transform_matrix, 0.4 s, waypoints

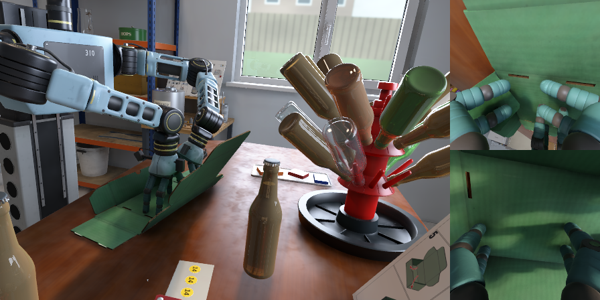R 459 -27 765, 0 0 -100, -14 99 0, 108, tips 18 -62 131, 19 62 131, -19 62 131, -19 -62 131. L 408 90 763, -27 -40 -87, 96 -12 -24, 33, tips 19 25 110, 19 -25 110, -19 -25 109, -19 25 110. Base. Camera 907 -622 1136, -41 87 -29, 89 44 7
right matrix: -0.990 -0.140 0.002 0.459 -0.140 0.990 -0.002 -0.027 -0.001 -0.002 -1.000 0.765; gripper: 0.108; thumb: 0.018 -0.062 0.131; index: 0.019 0.062 0.131; middle: -0.019 0.062 0.131; ring: -0.019 -0.062 0.131
left matrix: 0.008 0.963 -0.270 0.408 0.907 -0.121 -0.403 0.090 -0.420 -0.241 -0.875 0.763; gripper: 0.033; thumb: 0.019 0.025 0.110; index: 0.019 -0.025 0.110; middle: -0.019 -0.025 0.109; ring: -0.019 0.025 0.110
base: 0.000 0.000 0.000

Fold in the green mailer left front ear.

right matrix: -0.990 -0.142 0.000 0.458 -0.142 0.990 0.000 -0.028 0.000 0.000 -1.000 0.755; gripper: 0.092; thumb: 0.018 -0.058 0.131; index: 0.019 0.058 0.133; middle: -0.019 0.058 0.133; ring: -0.019 -0.059 0.132
left matrix: -0.013 0.999 -0.034 0.437 0.903 -0.003 -0.430 0.151 -0.430 -0.036 -0.902 0.800; gripper: 0.034; middle: -0.019 -0.024 0.109
